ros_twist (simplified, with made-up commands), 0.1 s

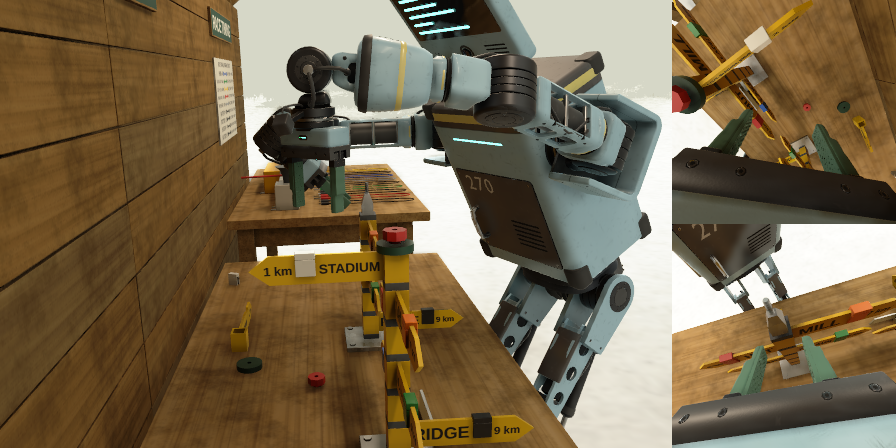R 446 -104 343, -64 32 -70, 46 89 0, 47. L 648 209 414, 0 0 -100, 36 -93 0, 78. Base. Camera 1038 1108 610, -41 -88 -23, -90 43 -4

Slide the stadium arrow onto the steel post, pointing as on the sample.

right_twist: {linear: {x: 0.190, y: -0.100, z: -0.174}, angular: {x: -0.28, y: -0.29, z: -1.19}}
right_gripper: {position: 0.047}
left_twist: {linear: {x: 0.000, y: 0.000, z: 0.000}, angular: {x: 0.00, y: 0.00, z: 0.00}}
left_gripper: {position: 0.078}
cmd_vel: {linear: {x: 0.000, y: 0.000}, angular: {z: 0.00}}
